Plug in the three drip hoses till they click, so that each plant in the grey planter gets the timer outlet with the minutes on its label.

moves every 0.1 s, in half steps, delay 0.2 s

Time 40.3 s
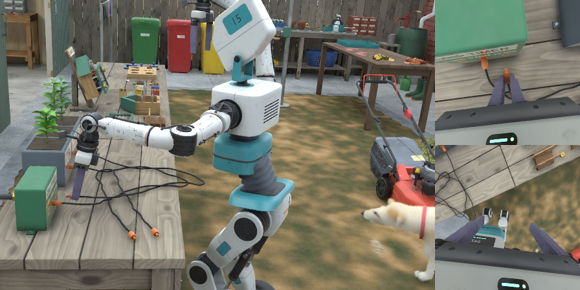C518 R484574824500600500543500590128e550542833 L390677645478598497489500599015e479618633

L480498504
L460498505
L461500503499500502500
L471500498
L478498497
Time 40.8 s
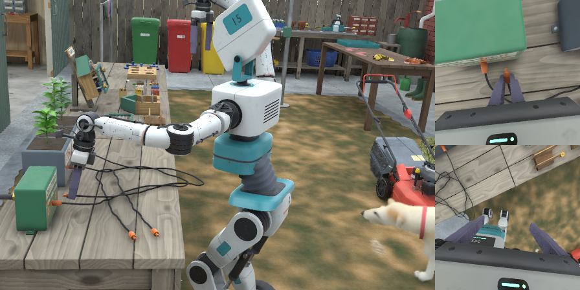C518 R484574824500600500543500590128e550542833 L385677645479598497489500599015e473617636

L480500497
L479502499499500502500
L477500498501500504500
L469502498499500508500
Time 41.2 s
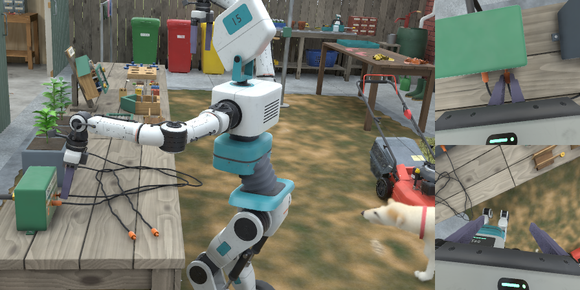C518 R484574824500600500543500590128e550542833 L380677645478598497488500599015e469616638

L463504496498500512500
L459504496498500512500
L461504495498500512500
L459504496
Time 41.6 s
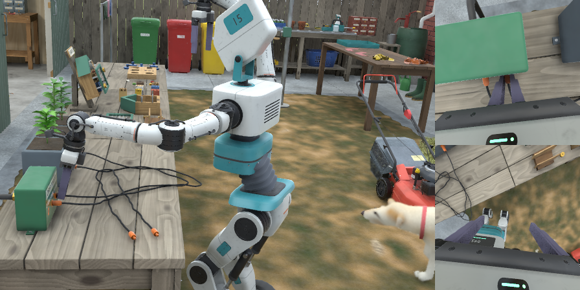C518 R485574825500600500543500590128e550542833 L378677644477597497488500599015e468616639

L463504498500500513500
L481502500500500506500
L502500501499500502500
L506498502500500500500
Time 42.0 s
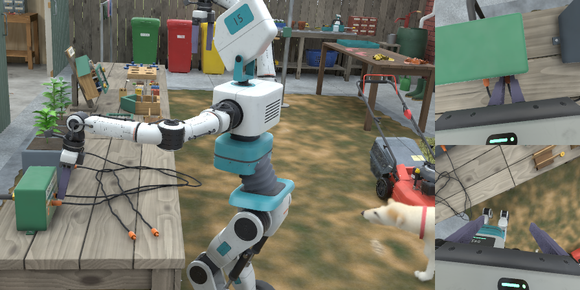C518 R485574825500600500543500590128e550542833 L378677644477597497488500599015e467616639

hold
hold
hold
L505498504502500501516
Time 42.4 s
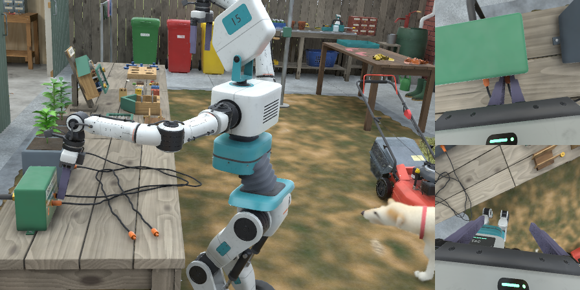C518 R484574824500600500543500590128e549542833 L378677644477597497488501599015e468616638

hold
hold
hold
hold
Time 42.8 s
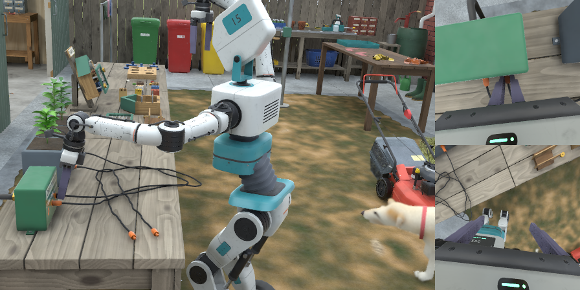C518 R484574824500600500543500590128e550542833 L379677645477597497488500599025e469616638

hold
L500500500
L506488500
L516474497500496500500
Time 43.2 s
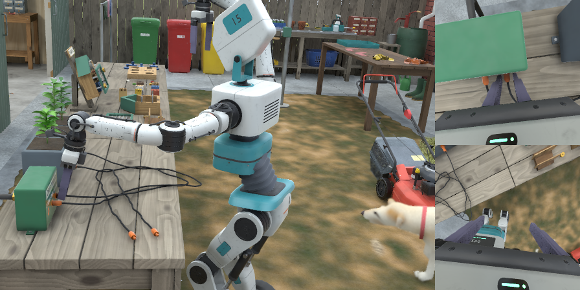C518 R484574824500600500543500590128e550542833 L379677645477597497488500599031e469616638

L534464486500478500500
L553460476499460502500
L565468465499448502500e552512478
L569480458499442502500e553518482
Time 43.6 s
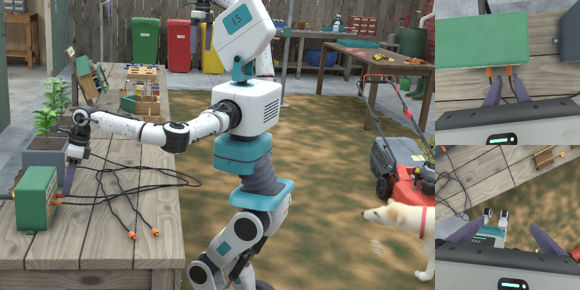C518 R484574824500600500543500590128e550542833 L386669642477597494472500596031e475617635

L571490455497440501500e553518482
L570498452497438501500e550514485
L570502450497438501500e549512487
L570504450497438501500e541512491
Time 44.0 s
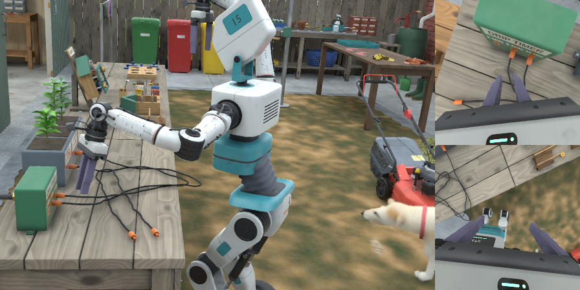C518 R484574824500600500543500590128e549542833 L402666632480596482433500574031e487620630

L570506450497438501500
L572508451497438501500
L572510451496440501500
L570512452496440499500e535492495
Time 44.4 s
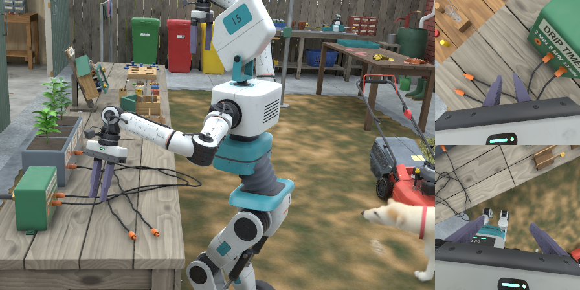C518 R484574824500600500543500590128e550542833 L416667622488596474408499540031e494622629

L570514452498438499500e538468494
L571516453496438499500e540460495
L569520454496440499500e532466500
L563524458496440499500e525472500
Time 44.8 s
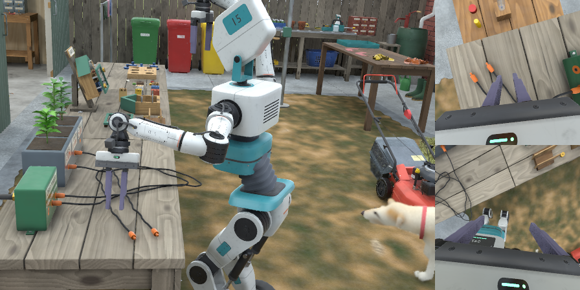C518 R484574824500600500543500590128e549542833 L434671610504595468401500488031e505618627

L546526471496448499500
L524526487498462499500
L510516495498480499500
hold
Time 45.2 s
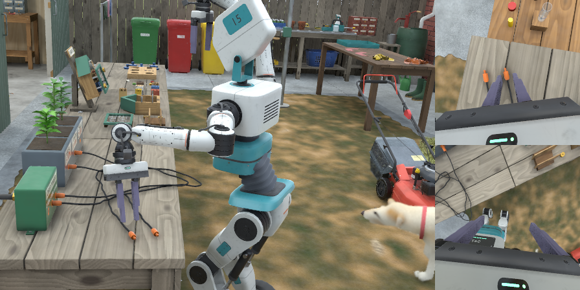C518 R484574824500600500543500590128e549542833 L444676604516594470412500452031e508614627

L500500500500500500500
hold
L499504502
L500526500
L503546499502502501500
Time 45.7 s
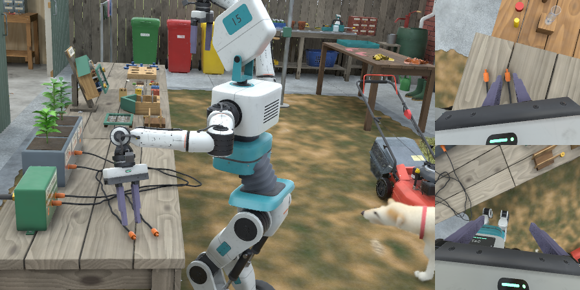C518 R484574824500600500543500590128e550542833 L444677604517594470414500449031e507614627

L501544498
L500530500
L500518500
L500512500
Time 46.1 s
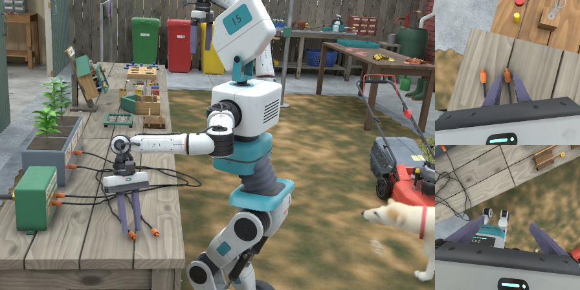C518 R484574824500600500543500590128e550542833 L444685603517594471413500450031e508615627

hold
hold
L500504500500500500470
hold
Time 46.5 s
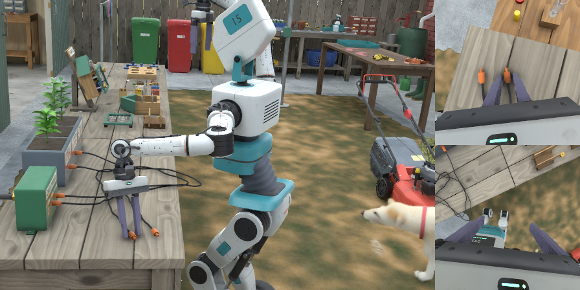C518 R484574824500600500543500590128e550542833 L444687603517594471413500450031e507615627

hold
hold
hold
hold
hold
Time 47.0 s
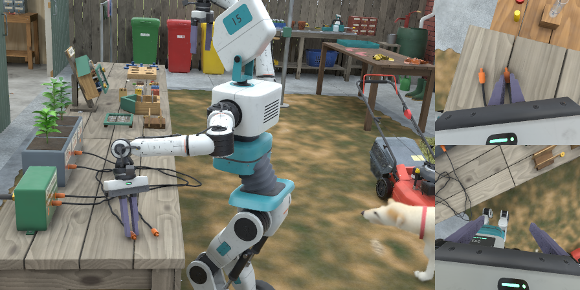C518 R484574825500600500543500590128e550542833 L445687604517594471414500450015e508615627

hold
L496494499500502500500
L496484499500508500500
L491466501500524500500
L484454503500540500500
L474454508500550500500e513500500
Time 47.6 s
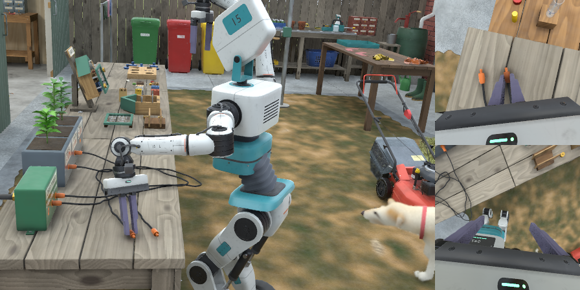C518 R484574824500600500543500590128e549542833 L443683604514594469409500458015e509614627

L464460511500552500500
L457468513500552500500
L452476515500554500500
L448482516500554500500
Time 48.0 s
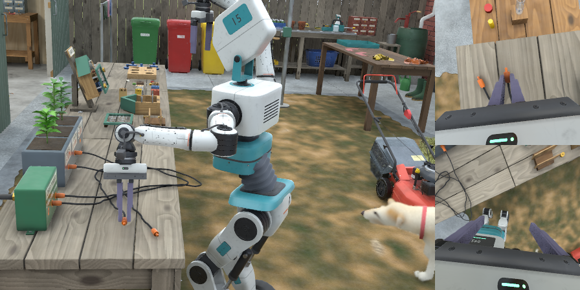C518 R484574824500600500543500590128e550542833 L436674606501594466400500496015e510613628

L445488517500552500500
L444494516500552500500
L444496515500554500500e481508500
L444500515499554502500
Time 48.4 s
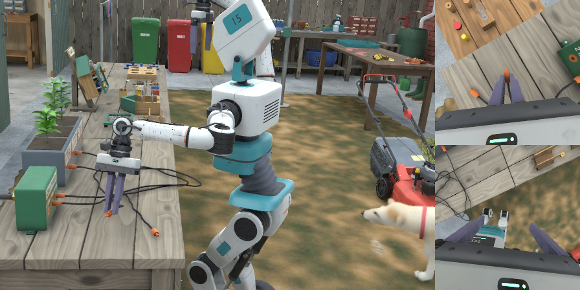C518 R484574824500600500543500590128e550542833 L426671609490594468405500531015e508613628

L444504515499554502500
L444506515500554500500
L445510513500552500500
L446512509500552500500
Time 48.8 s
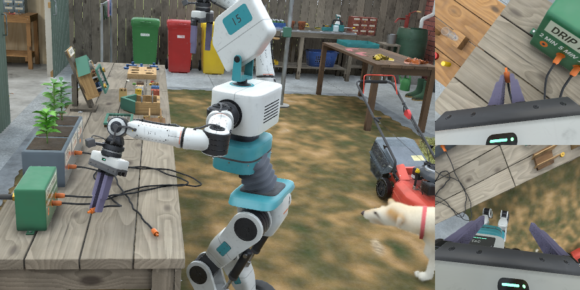C518 R484574824500600500543500590128e550542833 L412672613476594476429500571015e503614628

L446512509500554500500
L447514507499554502500
L452514504499552502500
L463512504500544500500
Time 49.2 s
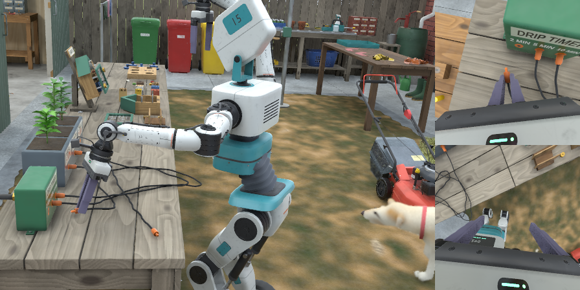C518 R484574824500600500543500590128e550542833 L400675615469594488463500593015e496615628

L474508502500534500500
L487504500499520502500
hold
hold
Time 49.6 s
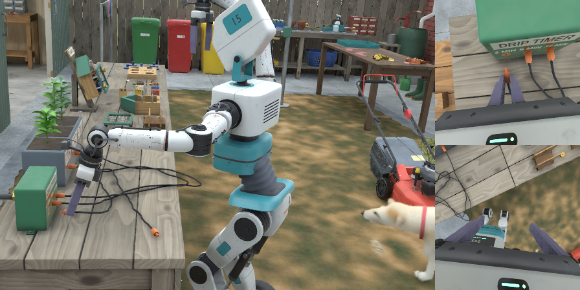C518 R484574824500600500543500590128e550542833 L394677615466594496487500599015e491615629

hold
L480498502
L463496504498500499500
L463498502
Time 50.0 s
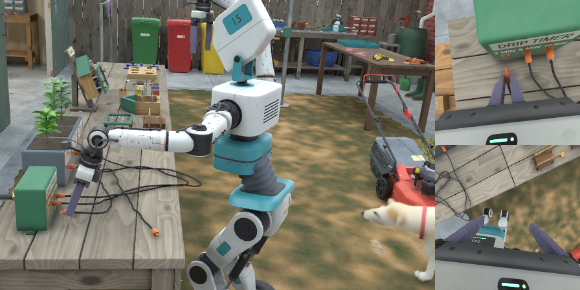C518 R484574824500600500543500590128e550542833 L392676615466594496488500599015e489616630

L471500498
L478500497
L482500498
L480500497499500502500
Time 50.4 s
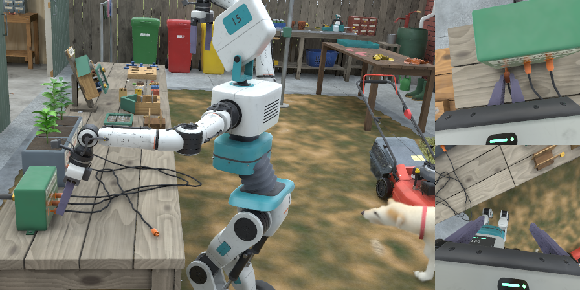C518 R484574824500600500543500590128e550542833 L385676615466594496488500599015e482616632

L475500498499500504500
L468502495499500508500
L461504495498500512500
L458504494497498514500
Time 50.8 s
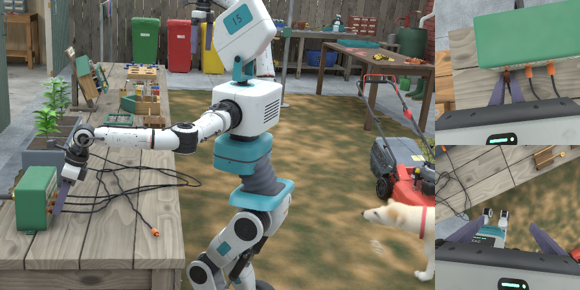C518 R485574825500600500543500590128e550542833 L383676615467594496488500599015e479616633

L455506495497498514500
L459504496
L463504496
L482502498498500506500
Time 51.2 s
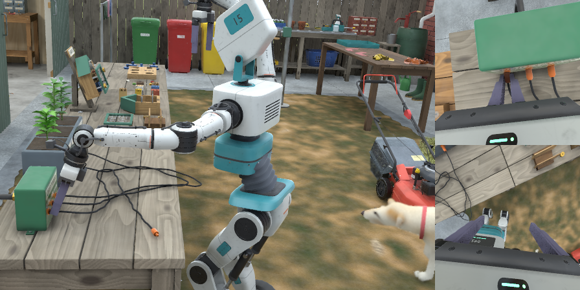C518 R485574825500600500543500590128e550542833 L382676615465594496488500599015e478616633

L502498501500500500500
L506498502500500500500
L506498502
hold
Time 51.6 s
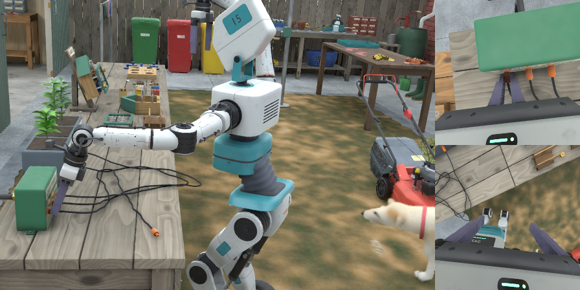C518 R484574824500600500543500590128e549542833 L382676615466594495488501599015e479616633

hold
L506498502501500498516
L506498502
hold
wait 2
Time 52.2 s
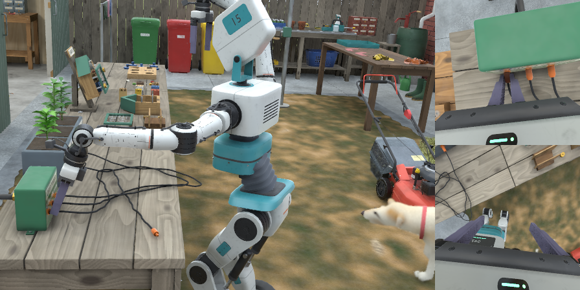C518 R484574824500600500543500590128e550542833 L382676615466594495488501599016e479616633

hold
L500498500
L508488501
L521476501500496500500e522504491
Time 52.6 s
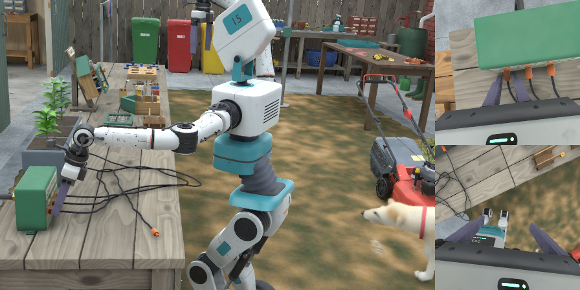C518 R484574824500600500543500590128e550542833 L383676615466594495488501599031e479616633

L542468500500480500500e541506485
L560464498500462500500
L573470496502448501500
L580480494502442501500
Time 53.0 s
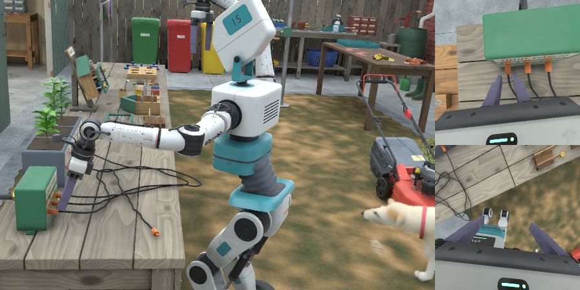C518 R484574824500600500543500590128e549543833 L391669615467594490473501596031e488616630

L585490493501440498500
L585496493501440498500e551504492
L585500493501440498500
L587504494503440499500
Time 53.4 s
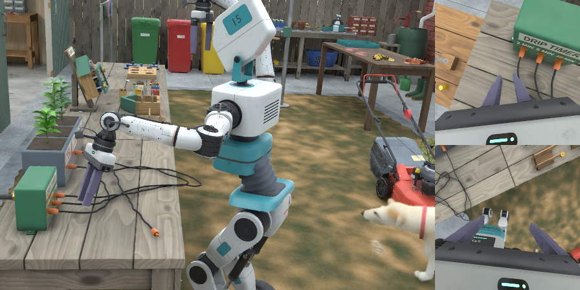C518 R484574824500600500543500590128e549542833 L410666613474594476433500575031e501616628

L589506495503440499500
L589508495501438498500
L587510494501438498500
L587512494501440498500e537506502
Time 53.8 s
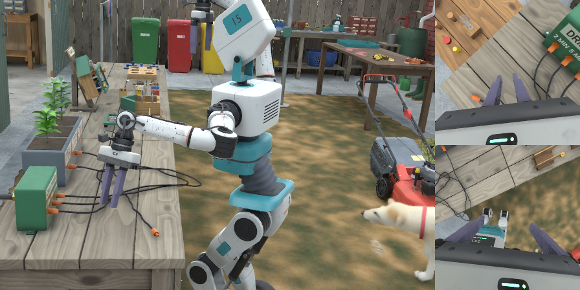C518 R484574824500600500543500590128e549542833 L429667612487594468407500537031e512615628

L586514496503440499500e537504504
L585518498502440501500e540480507
L584522497500440500500e542476508
L577524499500442500500
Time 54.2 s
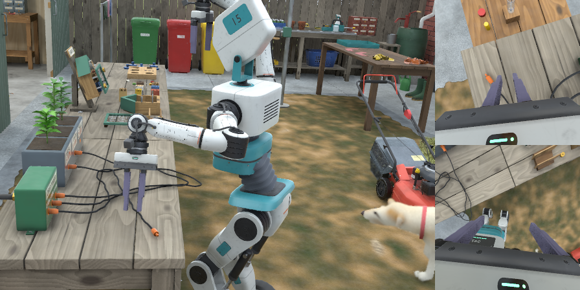C518 R484574824500600500543500590128e550542833 L448671611503594466400500491031e521614629

L555528500501450498500e518490504
L532528500501462498500e499476502
L513516500500478500500
hold
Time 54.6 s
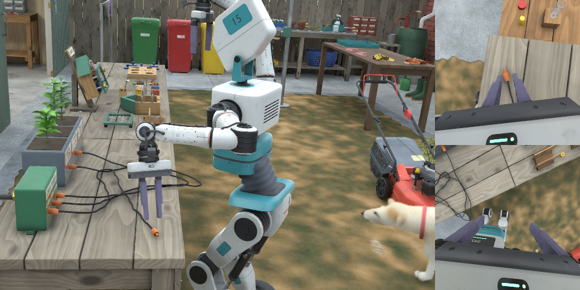C518 R484574824500600500543500590128e550542833 L461676611516594469411500455031e526610630

hold
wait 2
L497500501
hold
L498500499
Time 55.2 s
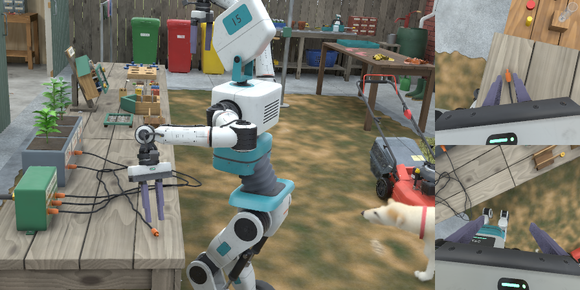C518 R484574824500600500543500590128e549542833 L461677611516594470412500452031e525610630

hold
hold
hold
L502526501
L503548499
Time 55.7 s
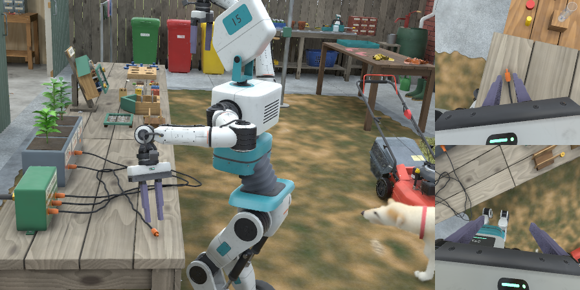C518 R484574824500600500543500590128e549542833 L461677611516594470412500453031e525610630

L501544498
L500530500
L499520502502498501500
L500512500
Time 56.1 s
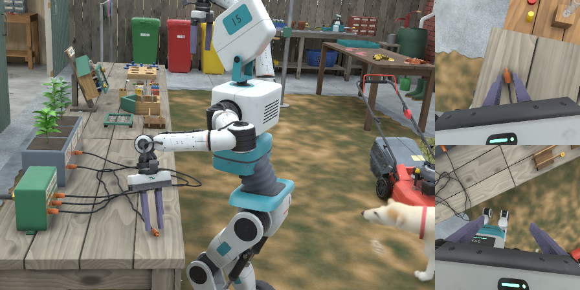C518 R484574824500600500543500590128e549542833 L461686611516594470412500452031e524611630

L500506500500500500500
L500504500500500500470
hold
hold
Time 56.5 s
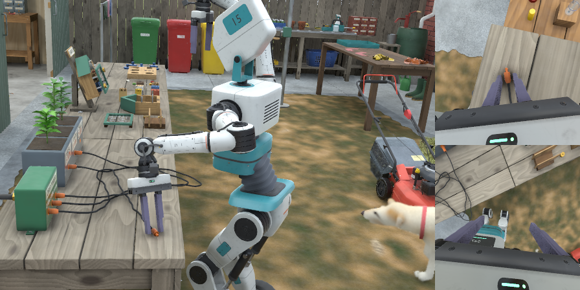C518 R484574825500600500543500590128e549542833 L461687611516594470412500452030e524611629

hold
hold
hold
L496484505500502500500
L491466520500506500500
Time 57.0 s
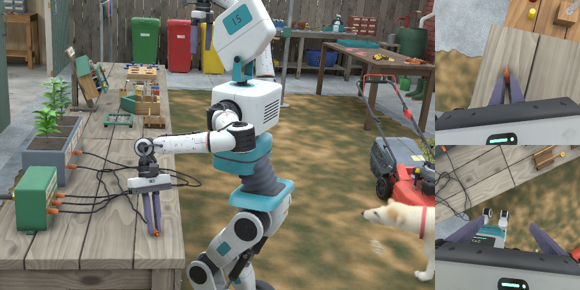C518 R484574825500600500543500590128e549542833 L461687611516594471412500452015e524611629

L480454552499514502500
L468452580497524503500e484502497
L462460597497530503500e472494495
L458472604499532504500e455482495
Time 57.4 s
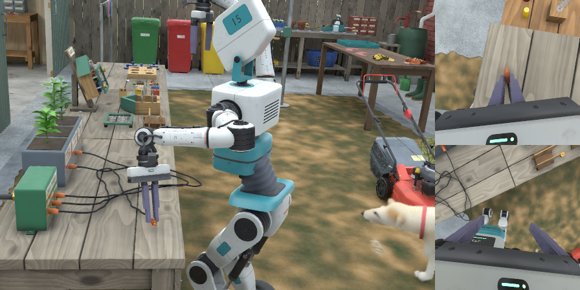C518 R484574824500600500543500590128e549542833 L457678621511594468408498462015e523610629

L458480608501532503500e445486494
L456486610501532503500e433504492
L456490610502532505500
L454490609502532505500
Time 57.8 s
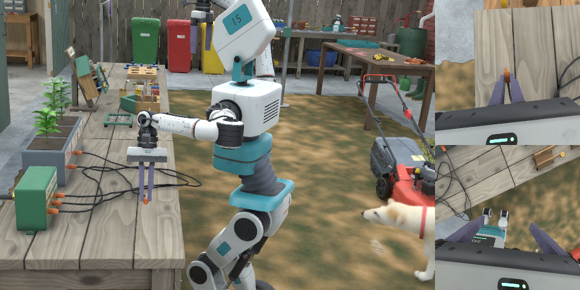C518 R484574824500600500543500590128e549542833 L449673642502594465402495483015e515607628

L456492610501532504500
L456496610501532504500
L456496610502532505500
L453496611502532505500
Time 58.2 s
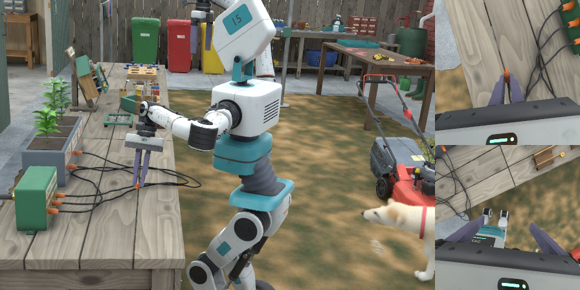C518 R484574824500600500543500590128e550542833 L438671669488594467401491510015e488612630

L453498611502534505500
L453498611502534505500
Re500500500 L455498611502532505500e405518567
L454500613502532505500e412510571
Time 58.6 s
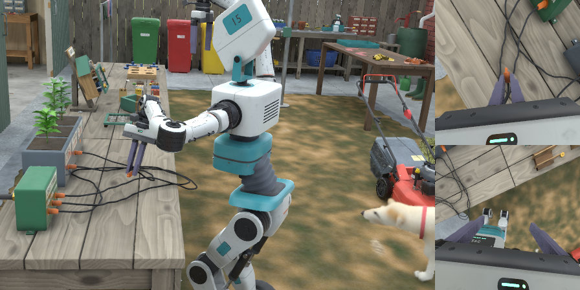C518 R484574824500600500543500590128e550542833 L429670691478593471406488532015e469616638

L452500613504532506500e426510572
L453500611504532506500
L453502611505534504500
L451502612505534504500
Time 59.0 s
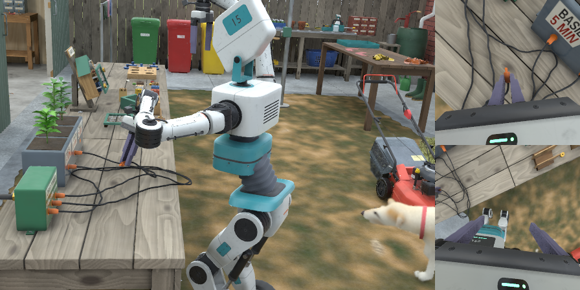C518 R484574824500600500543500590128e549543833 L417670719468593480419484556015e446620658

L451502612505532504500
L451502612504532506500
L449502609506532506500
L447504609507532505500e478500564
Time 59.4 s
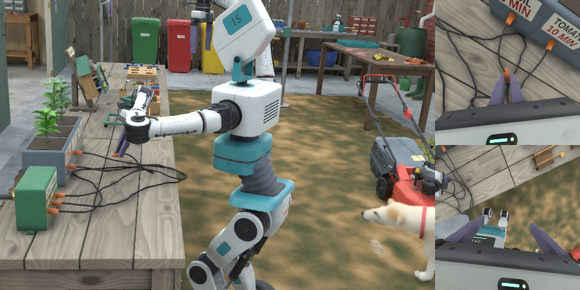C518 R484574824500600500543500590128e549543833 L406671744463592491436481574015e436623676

L446506608507532505500e482500566
L444506607507534505500e485498562
L441508604506534502500e488506564
L436508600508532503500e493518569
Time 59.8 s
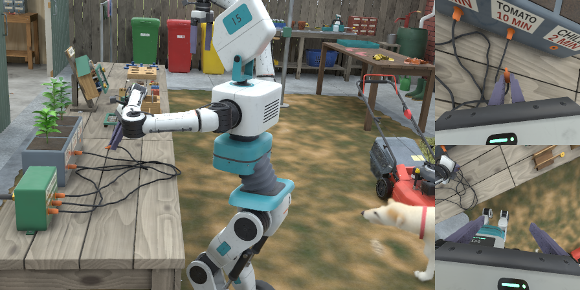C518 R484574824500600500543500590128e550542833 L395672768460592504457477587015e431623691

L429512594508532503500e497514564
L426518580507532505500e498508561
L434516551507526505500e500506538
L450512523506520502500
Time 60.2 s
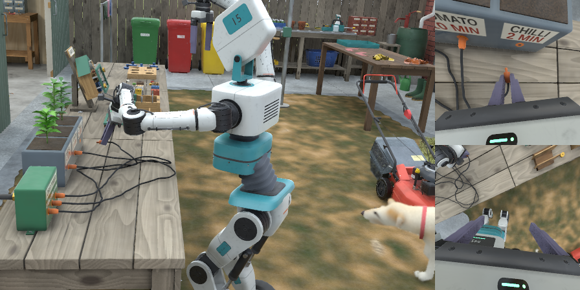C518 R484574824500600500543500590128e550542833 L382674786462591516476474594015e430625703

L473506505504512501500
hold
L498500499
hold
